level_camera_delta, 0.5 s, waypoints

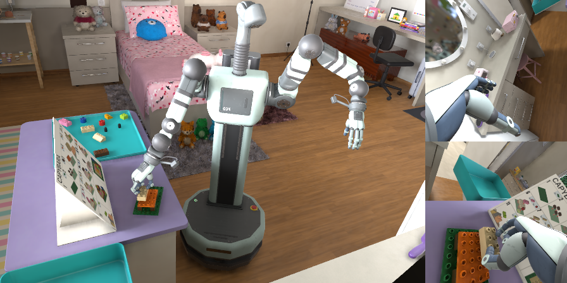R -211 835 946, -2 100 -3, -71 -3 -70, 16, tips 14 19 90, 14 59 92, 6 37 53, -8 36 46. L 577 648 1095, 0 100 0, 12 0 99, 81, tips 13 10 103, 18 -89 104, 3 -90 105, -11 -90 102. Base. Camera 1688, 3 53 85, 100 -6 0

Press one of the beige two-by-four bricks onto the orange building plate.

R502508498500500500485t500504498i501494498m500500500r500500500 L500500500 B500500500
